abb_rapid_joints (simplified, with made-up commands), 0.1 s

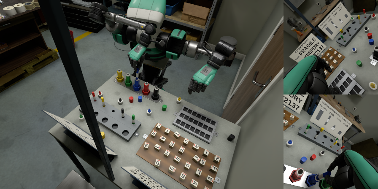R joints 147 8 -92 103 97 -99 111, 418 75 1029, 0 -1 -100, 94 -34 0, 2, tips 15 34 124, 16 57 125, 7 45 63, -10 42 56, -22 42 51. L joints 132 89 -79 102 104 -89 -6, 466 409 1063, 0 0 -100, -91 41 0, 26, tips 15 -18 125, 15 -76 125, 7 -43 74, -10 -40 66, -21 -40 59. Torso joints 137. Base. Camera 1084 399 1639, -61 -26 -75, -43 90 3
T_ROB_R: MoveAbsJ [147.4,7.6,-92.5,103.1,96.9,-99.2,111.1], v10, fine, tool0;
T_ROB_R: g_MoveTo 1.8;
T_ROB_R: Set_thumb [15.2,33.8,124.0];
T_ROB_R: Set_index [16.4,56.5,125.4];
T_ROB_R: Set_middle [6.9,44.7,63.1];
T_ROB_R: Set_ring [-10.4,42.3,56.0];
T_ROB_R: Set_little [-22.1,42.1,50.8];
T_ROB_L: MoveAbsJ [131.7,88.7,-79.1,102.0,104.5,-89.1,-6.4], v10, fine, tool0;
T_ROB_L: g_MoveTo 26.5;
T_ROB_L: Set_thumb [14.9,-18.0,124.6];
T_ROB_L: Set_index [15.5,-75.6,125.4];
T_ROB_L: Set_middle [6.6,-43.3,73.8];
T_ROB_L: Set_ring [-10.0,-40.4,66.1];
T_ROB_L: Set_little [-21.1,-39.6,59.2];
Set_torso [137.5];
Set_base [0.0,0.0,0.0];

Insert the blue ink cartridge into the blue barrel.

T_ROB_R: MoveAbsJ [145.2,7.3,-94.3,106.1,94.7,-97.4,114.3], v200, fine, tool0;
T_ROB_R: g_MoveTo 0.0;
T_ROB_R: Set_thumb [16.8,45.5,120.3];
T_ROB_R: Set_index [17.8,45.7,121.3];
T_ROB_R: Set_middle [6.9,44.7,62.9];
T_ROB_R: Set_ring [-10.2,42.1,56.2];
T_ROB_R: Set_little [-21.5,41.6,51.1];
T_ROB_L: g_MoveTo 26.3;
T_ROB_L: Set_thumb [14.8,-18.2,124.5];
T_ROB_L: Set_index [15.5,-75.7,125.3];
T_ROB_L: Set_middle [6.6,-43.3,73.9];
T_ROB_L: Set_ring [-10.0,-40.4,65.6];
T_ROB_L: Set_little [-20.8,-39.5,59.2];
Set_base [0.0,0.2,0.0];
